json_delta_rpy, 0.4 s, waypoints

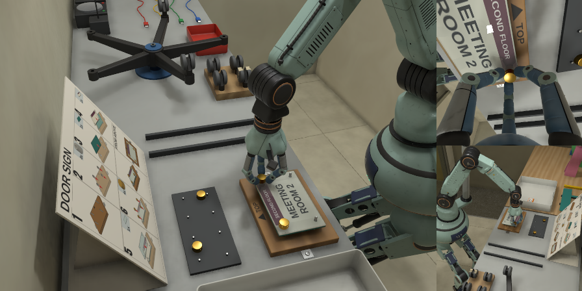R 346 263 59, -1 0 -100, 96 -28 -1, 20, tips 0 -17 147, 17 8 146, -16 8 146. Base. Camera 330 965 724, 14 -76 -64, -98 -19 1

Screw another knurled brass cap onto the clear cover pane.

{"arm": {"position": {"x": 16.6, "y": 6.1, "z": 21.7}, "rotation": {"roll": 0.0, "pitch": -0.1, "yaw": 13.0}, "grip": 0.21, "thumb": {"thumb_x": 0.0, "thumb_y": -6.0, "thumb_z": 0.0}, "index": {"index_x": 2.4, "index_y": 3.1, "index_z": -0.2}, "middle": {"middle_x": -3.9, "middle_y": 3.6, "middle_z": -0.2}}, "base": {"forward": -0.5, "left": 0.3, "turn_left": 0.0}}
